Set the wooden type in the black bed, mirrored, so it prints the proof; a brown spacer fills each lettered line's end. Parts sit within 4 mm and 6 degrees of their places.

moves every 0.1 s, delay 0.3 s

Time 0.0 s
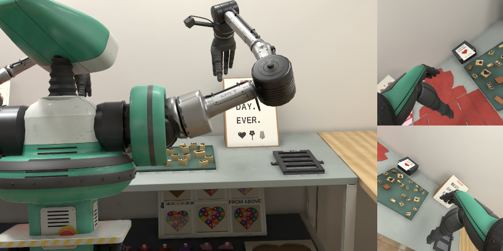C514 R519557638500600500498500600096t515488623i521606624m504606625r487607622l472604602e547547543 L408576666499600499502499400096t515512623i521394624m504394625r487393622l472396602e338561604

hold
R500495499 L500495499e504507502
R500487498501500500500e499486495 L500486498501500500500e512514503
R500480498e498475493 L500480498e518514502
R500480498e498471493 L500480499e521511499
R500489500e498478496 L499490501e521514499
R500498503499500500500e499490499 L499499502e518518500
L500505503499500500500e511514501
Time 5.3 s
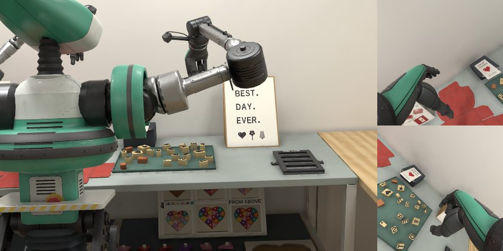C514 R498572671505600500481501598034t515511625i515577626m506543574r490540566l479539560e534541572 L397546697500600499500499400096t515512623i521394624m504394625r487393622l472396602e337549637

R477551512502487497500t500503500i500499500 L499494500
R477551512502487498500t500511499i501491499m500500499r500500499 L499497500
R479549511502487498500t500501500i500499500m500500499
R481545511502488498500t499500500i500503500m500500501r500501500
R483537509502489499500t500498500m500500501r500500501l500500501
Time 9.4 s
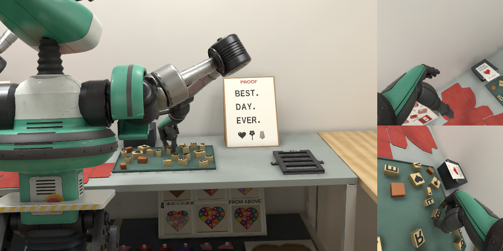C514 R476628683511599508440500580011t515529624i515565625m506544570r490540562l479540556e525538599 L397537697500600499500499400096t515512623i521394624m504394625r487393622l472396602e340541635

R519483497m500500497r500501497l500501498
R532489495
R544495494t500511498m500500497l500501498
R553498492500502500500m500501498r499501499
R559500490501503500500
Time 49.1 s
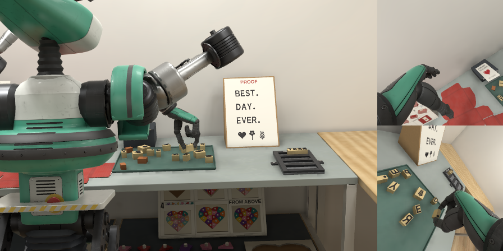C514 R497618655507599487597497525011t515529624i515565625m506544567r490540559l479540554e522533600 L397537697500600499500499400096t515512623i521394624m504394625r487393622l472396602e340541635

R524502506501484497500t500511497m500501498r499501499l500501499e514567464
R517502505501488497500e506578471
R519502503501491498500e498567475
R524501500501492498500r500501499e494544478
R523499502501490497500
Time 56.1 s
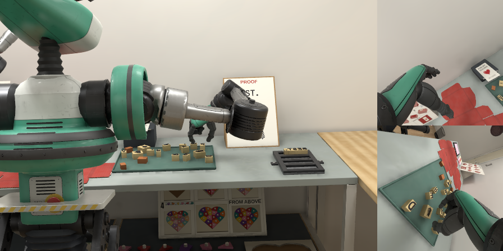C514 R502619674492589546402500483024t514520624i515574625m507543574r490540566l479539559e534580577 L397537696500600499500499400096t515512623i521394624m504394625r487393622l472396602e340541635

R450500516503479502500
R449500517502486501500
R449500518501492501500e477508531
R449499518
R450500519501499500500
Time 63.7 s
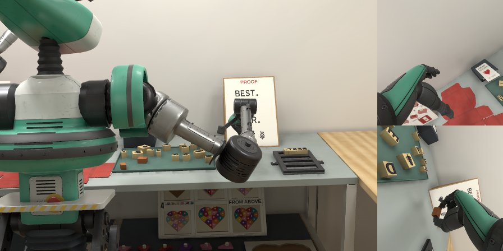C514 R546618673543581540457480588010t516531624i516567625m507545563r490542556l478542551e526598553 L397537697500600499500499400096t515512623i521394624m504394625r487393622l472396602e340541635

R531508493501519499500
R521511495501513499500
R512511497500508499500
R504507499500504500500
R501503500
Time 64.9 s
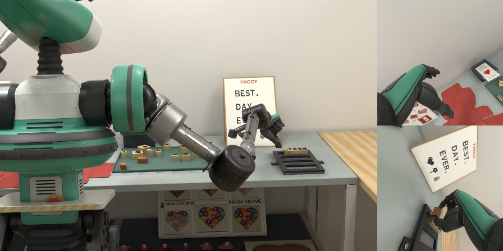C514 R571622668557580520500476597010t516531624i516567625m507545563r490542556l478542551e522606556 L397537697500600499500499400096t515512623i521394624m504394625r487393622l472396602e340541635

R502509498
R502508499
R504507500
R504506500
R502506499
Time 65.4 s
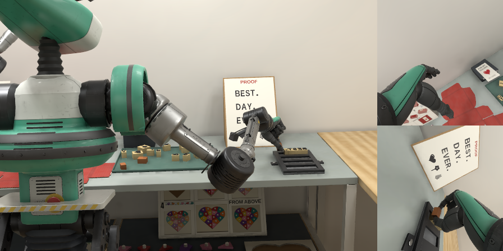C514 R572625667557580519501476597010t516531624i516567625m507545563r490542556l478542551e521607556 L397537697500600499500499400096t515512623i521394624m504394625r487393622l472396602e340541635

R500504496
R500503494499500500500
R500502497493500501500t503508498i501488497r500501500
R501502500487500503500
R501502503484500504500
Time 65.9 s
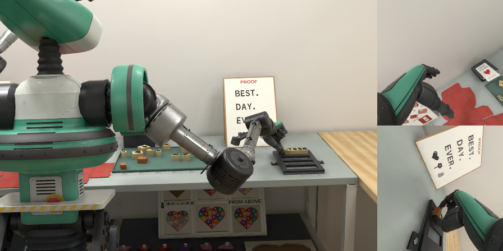C514 R573628666557579520501476597010t515532624i516568625m507545563r490542556l478542551e521607555 L397537697500600499500499400096t515512623i521394624m504394625r487393622l472396602e340541635

R502501503484500504500
R501500503490500504500
R501501502
R500501501500500502500
R500501501
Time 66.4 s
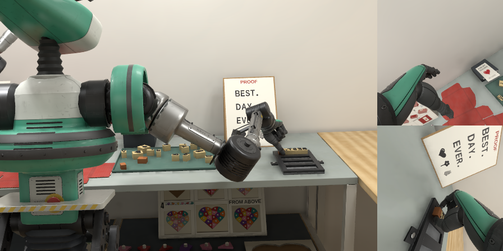C514 R573629666554584502501496600010t516532624i515567625m507545563r490543556l478542550e527599561 L396537696500600499500499400096t515512623i521394624m504394625r487393622l472396602e340541635

R500501501t501510497
hold
hold
hold
R499499500
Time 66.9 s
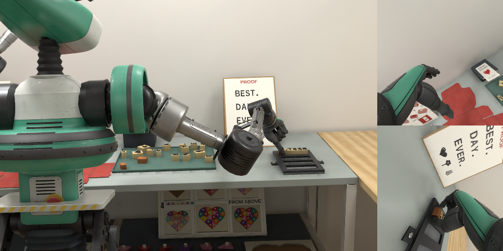C514 R573629667551586500501500600011t516530624i516566625m507545563r490543556l478542550e528597563 L397537696500600499500499400096t515512623i521394624m504394625r487393622l472396602e340541635

R499493501
R499488501501500500500
R498488500507500498500
R497491498513500496500
R497493498516500495500
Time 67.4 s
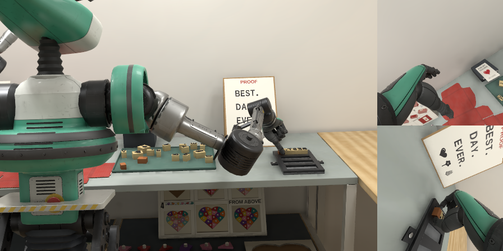C514 R573628667551586500501500600011t516530624i516566625m507545563r490543556l478542550e528597563 L397537697500600499500499400096t515512623i521394624m504394625r487393622l472396602e340541635

R497494498516500495500
R498496499510500497500
hold
R500499500
hold
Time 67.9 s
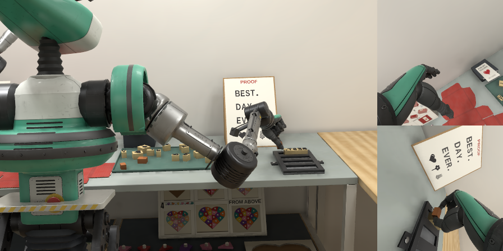C514 R572623667556582515501481598011t516530624i516566625m507545563r490543556l478542550e523605557 L397537696500600499500499400096t515512623i521394624m504394625r487393622l472396602e340541635

hold
hold
R492494498499497500500
R483489496499494500500
R472491494498490500500
R464497492496486501500
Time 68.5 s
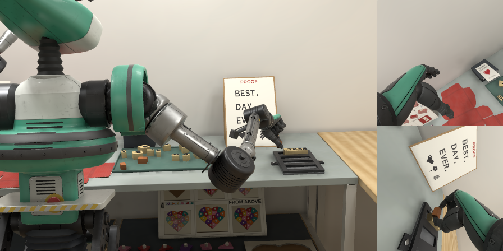C514 R572623667557580520501476597011t516530624i516566625m507545563r490543556l478542550e522606556 L397537696500600499500499400096t515512623i521394624m504394625r487393622l472396602e340541635

R456500490495482501500t500510498
R450500488495479501500
R447500488495479500500
R447500488495479500500
R447500488495478500500
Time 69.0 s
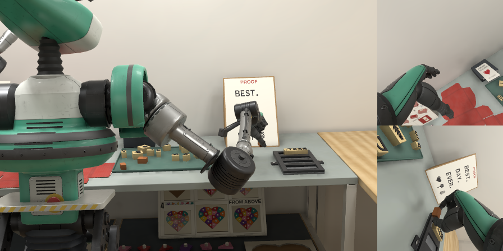C514 R553620663551581528476481595011t516530624i516566625m507545563r490543556l478542550e521604548 L397537697500600499500499400096t515512623i521394624m504394625r487393622l472396602e340541635

R447499488495478499500
R447500488494478499500
R448501489495479499500
R450503490495479498500
R454507490496480498500e506490499
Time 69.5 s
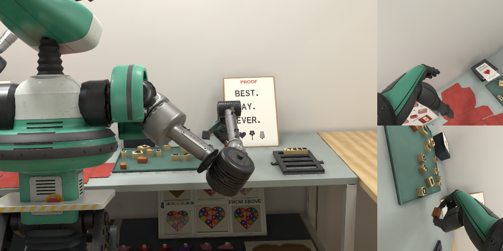C514 R525619656540583539441490580011t516530624i516566625m507545563r490543556l478542550e520602540 L397537697500600499500499400096t515512623i521394624m504394625r487393622l472396602e340541635

R462513491496483498500e505493499
R471517493497487499500e502496500
R481515496498491499500
R489511498499495500500
R495509499500497500500
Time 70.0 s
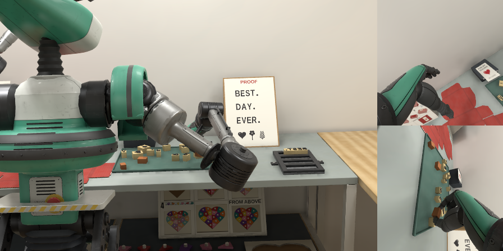C514 R501624651529585544417499556011t516530624i516566625m507545563r490543556l478542550e521598538 L397537697500600499500499400096t515512623i521394624m504394625r487393622l472396602e340541635

R499508499
R500506499
R500504500
hold
hold
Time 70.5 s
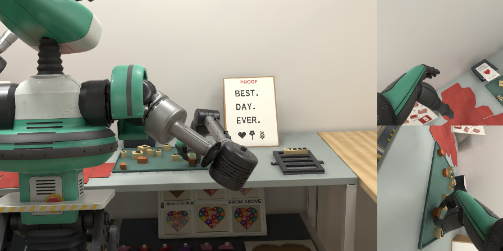C514 R497629650526585546413500550011t516530624i516566625m507545563r490543556l478542550e521597537 L397537697500600499500499400096t515512623i521394624m504394625r487393622l472396602e340541635

hold
R500500500t500505499i501495499
Rt499500500i500499500
Rt500499500i500501500
Rt500499500i500502500
R500498500t500498500i500502500
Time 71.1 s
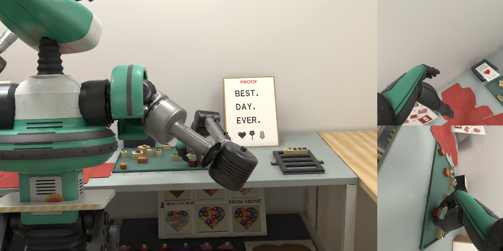C514 R497630650526585546413500550011t516530624i516566625m507545563r490543556l478542550e521597537 L397537697500600499500499400096t515512623i521394624m504394625r487393622l472396602e340541635

Rt500497500i500503500
R500498499t500492500i500506500m500499504r500498504l500498503
R500497499i500504500m500498507r500499503l500499503
R499492500m500499508r500498507l501498506
R497486500499501500500m500500506l501499503
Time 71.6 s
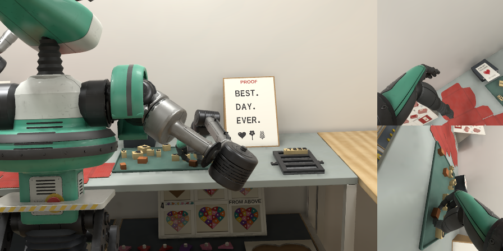C514 R497630650526585546413500550017t515526625i516570625m507545563r490543556l478542551e521597538 L397537697500600499500499400096t515512623i521394624m504394625r487393622l472396602e340541635

R490479500497503502500m499501504r500500504
R481475501494505504500r500500502l500500502
R469481502489509508500m500500502r500500502
R458492503485514511500
R449498503482517515500l500500502e526467549
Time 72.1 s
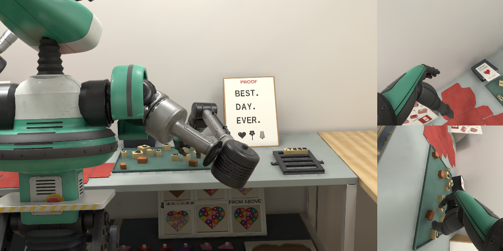C514 R495624650526586544414500551024t515520625i516573625m506543573r490541564l479540556e523597539 L397537696500600499500499400096t515512623i521394624m504394625r487393622l472396602e340541635

R446498502481519518500e525453552
R451499502483518518500
R458499502487517517500
R461499501488516517500e502424540
R458500501489517520500
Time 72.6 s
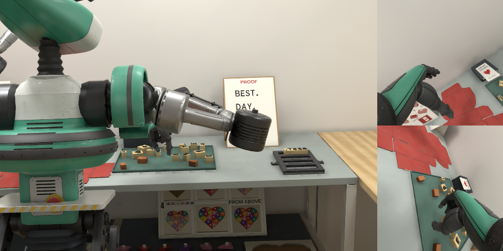C514 R469620650511599509432501574024t515520625i516574625m506543574r490541566l478539559e534582562 L397537697500600499500499400096t515512623i521394624m504394625r487393622l472396602e340541635

R454502502489517522500
R460504501491515520500
R468508500494512516500
R479509499496508512500
R488508499498505508500
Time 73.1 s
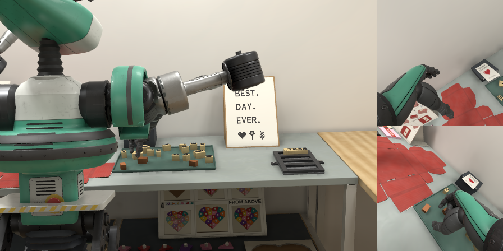C514 R446620649478597488457501590024t515520625i516574625m506543574r490541566l478539559e533547584 L397537697500600499500499400096t515512623i521394624m504394625r487393622l472396602e340541635

R495505500
R498501499500501502500
hold
R500500500
R501502500t499504500i499498501
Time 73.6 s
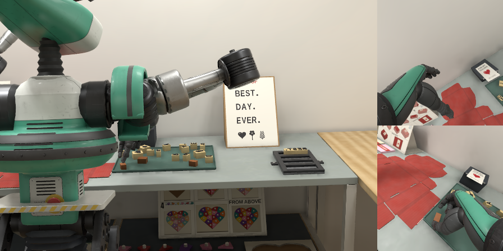C514 R438624649463592486467501594024t515520625i516574625m506543574r490541566l478539559e531546592 L397537697500600499500499400096t515512623i521394624m504394625r487393622l472396602e340541635

R502509501500499501500t499506500i499492501
R503516502500498501500i500490500
R502516502t500505500
R501511501t500505500
Rt500503499i500496499
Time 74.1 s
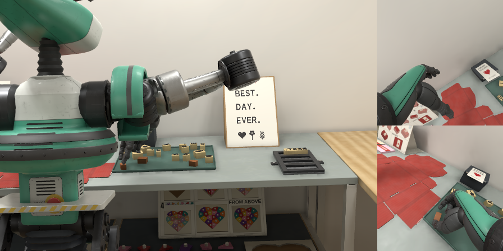C514 R438626649461591486466501594017t515524625i515569626m506543574r490541566l478539559e531547592 L397537696500600499500499400096t515512623i521394624m504394625r487393622l472396602e340541635

Rt501507498i501491498m500500498r500500499l501500498
Rt501511497i502487496m500500497r500500497
R500498499m500500497l501500497
R500492500t501513497i502487496m500500497r500500497
R501485500m500500497r500500497l501500498
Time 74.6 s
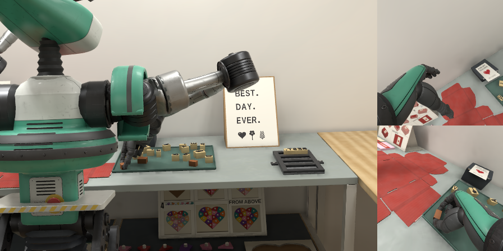C514 R438630649461591485466501594012t515527624i515563625m507543573r490541565l479540558e530549594 L397537697500600499500499400096t515512623i521394624m504394625r487393622l472396602e340541635

R502479500m500500497r500500497l500500498
R506478501m500500497r500500497l500500498
R515481502501501500500
R524486503501502500500m500500497r500501497l500501498e513523467
R531492503501502500500e514543460
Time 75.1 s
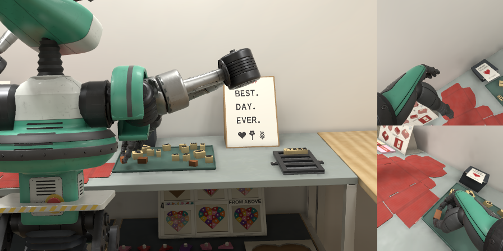C514 R439623649461591486466500594012t515527624i516563625m507544568r490540560l479540555e531546591 L397537697500600499500499400096t515512623i521394624m504394625r487393622l472396602e340541635

R534498503502502500500m500500497l500501498e509564457
R538500504502502500500m500501498r499501499e500576456
R547501505502503500500e491572455
R555500506503504500500e486552461
R560501505503505499500i502488497m500501499r500501499l500501499
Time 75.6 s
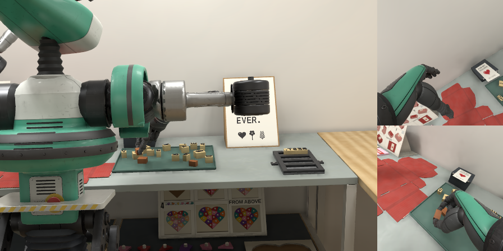C514 R454618651460591490469497595012t515527624i516563625m507544564r490541557l478541552e537563573 L397537696500600499500499400096t515512623i521394624m504394625r487393622l472396602e340541635

R560500506503505499500
R560500507503505499500
R560500507503505499500t501511497i501489497r500501500
R560500507502505499500t501510497i501490497e497504495
R559500506502505499500t501509498i501491498e499501499
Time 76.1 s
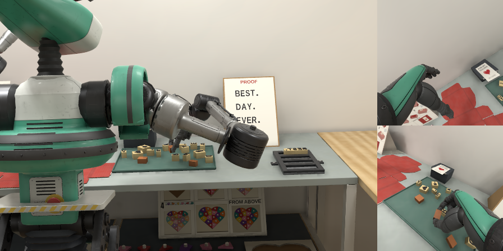C514 R483618655459591498477492597012t515527624i516563626m507545563r490543556l478542551e531590554 L397537696500600499500499400096t515512623i521394624m504394625r487393622l472396602e340541635

R558500506503505499500t501508498i501492498e500500502
R558500507504505499500
R559499507503504499500m500500501
R559499506503504499500t501507499l501500501
R558499506503505498500i501492498m500499501r500500501
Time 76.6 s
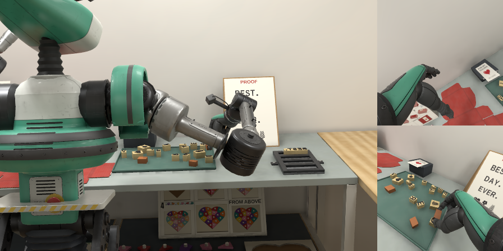C514 R514619660460591506485487598013t515527624i515563626m507545562r490543556l478542551e529593552 L397537696500600499500499400096t515512623i521394624m504394625r487393622l472396602e340541635

R557500506503505498500r500499501e507489515
R558499506503505499500i501493498m500500501l500499501e509484518
R557499505503505499500t501506498i501494498r500499501
R554499505503505498500t501505499m500500502l500499501
R547500504503505498500t501506498r500500501l501500501
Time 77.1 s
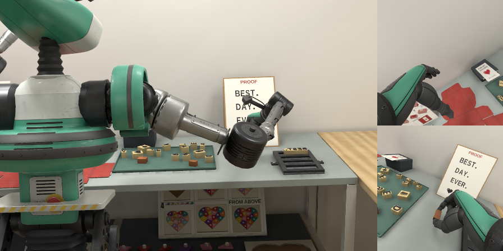C514 R545619664461591515492481598013t515527625i515563626m507544564r490543557l479542552e531591559 L397537697500600499500499400096t515512623i521394624m504394625r487393622l472396602e340541635

R538502503502505499500t501510498i501491498
R528505502501504499500t501513497i502488497m500500499r500500499
R518507501r500501498l500501499
R509508501501501499500i502487496m500500498
Ri501488496l500500499
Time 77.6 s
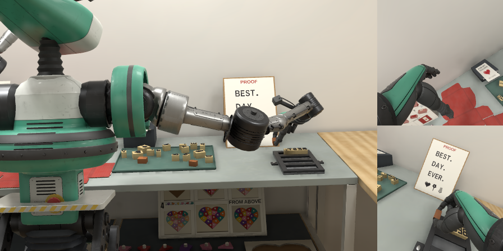C514 R569620667463590522500477597012t515527624i515563626m507544565r490542558l479541553e534583571 L397537697500600499500499400096t515512623i521394624m504394625r487393622l472396602e340541635

Rt500511498l500500499
R500499500t500510498i501489497
Ri502490497
Rm499501499
R496497501t501509498i501492498
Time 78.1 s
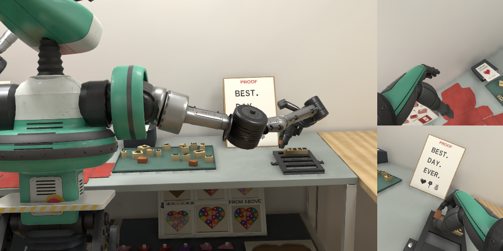C514 R573622668464590523501476597012t515527624i515563625m507544563r490543556l478542551e534583575 L397537697500600499500499400096t515512623i521394624m504394625r487393622l472396602e340541635

R487491502499500500500
R474490504498500500500m500500501
R461494506497499501500t501508498i501492498
R451499508496499502500t501507498i501493498l501500501e499504480
R443500509496499502500m500499502r500500501e499503482
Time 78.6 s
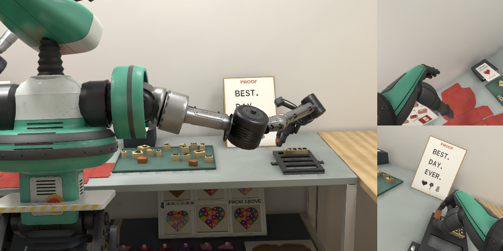C514 R569620668464591522501477597013t515527624i515563626m506545562r490543556l478542551e534583573 L397537697500600499500499400096t515512623i521394624m504394625r487393622l472396602e340541635

R438500509495499502500t501508498i501492498l500499501
R436499509495499503500t501511498i502489497m500500501
R436500509495499503500t501513497i502487496m500501499r499500499
R436500510495500502500l500501499
R437500510495500502500t501512497e505484505
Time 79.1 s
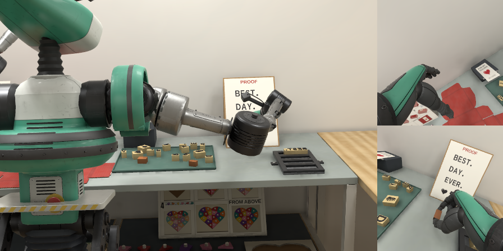C514 R541619672462592514500485599012t515527624i515563626m506544564r490543557l478541552e534584563 L397537697500600499500499400096t515512623i521394624m504394625r487393622l472396602e340541635

R437499509495499502500t501511497i502488496m500500499
R439502508496499502500
R443506509496500502500
R451511508496500502500t501513497
R461515506497500501500
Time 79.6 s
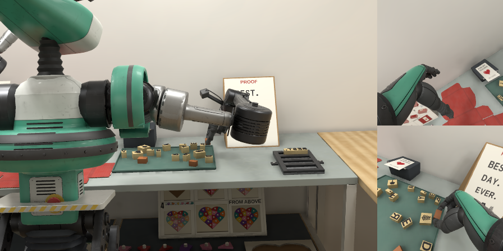C514 R507619676460591505500494600012t515527624i515563625m506545563r489543556l478542551e535578565 L397537697500600499500499400096t515512623i521394624m504394625r487393622l472396602e340541635

R472517504498500501500
R483514503499500501500
R492510503
R498507502
R500506500
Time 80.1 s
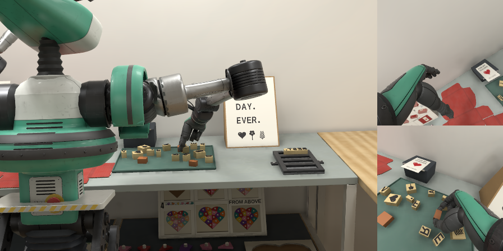C514 R484626678457590499499501600012t515527624i515563625m506545563r489543556l478542551e535553580 L396537697500600499500499400096t515512623i521394624m504394625r487393622l472396602e340541635

R501505500
hold
hold
R500500500
hold
